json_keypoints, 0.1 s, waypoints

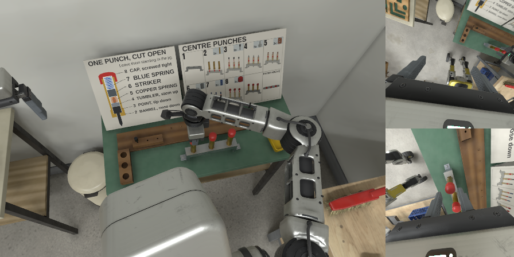R 491 -139 183, 1 0 -100, 99 -17 1, 38. L 472 254 540, 0 0 -100, 0 -100 0, 110. Base. Camera 102 -10 1024, 44 -14 -89, -31 -95 0
{"right": {"points": [490.6, -139.7, 302.7, 462.8, -134.3, 182.6, 520.0, -144.0, 182.9]}, "left": {"points": [472.2, 254.4, 660.0, 472.3, 189.3, 540.0, 472.2, 319.3, 540.0]}, "base": [0.0, 0.0, 0.000]}

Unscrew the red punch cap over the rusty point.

{"right": {"points": [490.6, -139.6, 287.7, 462.8, -134.3, 167.6, 520.0, -144.0, 167.9]}, "left": {"points": [472.9, 253.9, 660.1, 473.1, 188.9, 540.1, 472.9, 318.9, 540.1]}}
